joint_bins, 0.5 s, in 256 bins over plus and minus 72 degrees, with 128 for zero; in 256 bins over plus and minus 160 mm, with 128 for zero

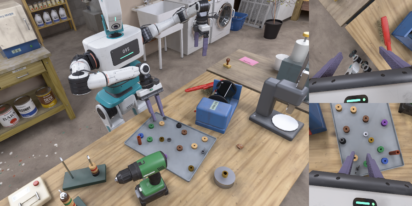R joints 104 30 -103 114 -106 82 98, 490 -114 86, 41 -9 -91, -22 -98 0, 41. L joints 122 72 -93 102 106 -114 89, 387 399 230, 0 0 -100, 83 -56 0, 128. Torso joints 380. Base. Camera 1075 -649 832, -58 51 -64, 71 70 -9

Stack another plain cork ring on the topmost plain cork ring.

122 121 125 125 121 125 133 81 128 128 128 128 128 128 128 255 128 128 128 128
